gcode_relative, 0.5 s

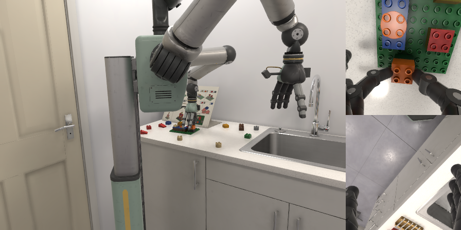R 462 -232 293, 0 0 -100, 0 100 0, 126, tips 0 -75 145, 23 74 147, 0 74 147, -23 74 147. L 242 526 50, -2 -4 -100, 58 81 -5, 25, tips 0 21 144, 23 -78 145, 0 -22 146, -23 -83 144. Base. Camera 24 -1033 468, 6 97 -22, 100 -7 -3

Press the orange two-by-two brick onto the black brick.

T2 G91 G1 X0.0 Y0.2 Z4.3 A0.0 B0.0 C0.0 S31.6
T2 M100 (thumb) 0.0 19.7 5.4
T2 M100 (index) 0.0 -4.3 -2.0
T2 M100 (middle) 0.0 -26.3 8.5
T2 M100 (ring) 0.0 -0.2 0.4
